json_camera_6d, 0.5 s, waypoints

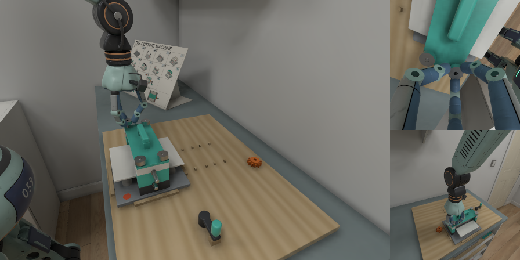R -188 -31 570, -3 88 48, -95 12 -28, 19, tips 0 -17 147, 16 9 147, -15 9 146. Base. Camera 1237, 3 -87 -49
{"arm": {"position": [-0.188, -0.031, 0.570], "rotation": [0.304, 0.467, -0.830, -0.952, 0.123, -0.280], "gripper": 0.019, "thumb": [0.000, -0.017, 0.147], "index": [0.016, 0.009, 0.147], "middle": [-0.015, 0.009, 0.146]}, "base": [0.000, 0.000, 0.000]}

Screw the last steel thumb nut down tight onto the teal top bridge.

{"arm": {"position": [-0.189, -0.025, 0.573], "rotation": [0.304, 0.467, -0.830, -0.952, 0.122, -0.280], "gripper": 0.004, "thumb": [0.000, -0.010, 0.144], "index": [0.008, 0.004, 0.143], "middle": [-0.008, 0.005, 0.142]}, "base": [0.000, 0.000, 0.000]}
